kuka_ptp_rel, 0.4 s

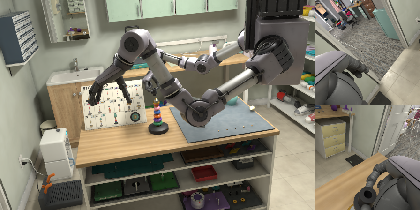R joints 50 19 54 53 -99 -39, 614 -324 265, -30 25 -92, 71 70 -4, 12, tips 15 28 108, 22 63 109, 5 45 62, -12 43 55, -28 40 51. L joints 57 26 95 27 -114 3, 592 425 535, 0 0 -100, -100 0 0, 96, tips 15 12 123, 26 -105 124, 5 -106 125, -16 -106 122, -40 -102 103. Torso joints 801. Base. Camera 254 1270 901, 19 -89 -41, -98 -18 -8

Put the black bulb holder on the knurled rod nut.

R: PTP_REL {A1 -2.18, A2 -0.04, A3 2.85, A4 0.54, A5 0.01, A6 1.05}
R: GRIP(0.0)
L: PTP_REL {A1 -0.06, A2 0.06, A3 0.08, A4 0.06, A5 -0.04, A6 0.03}
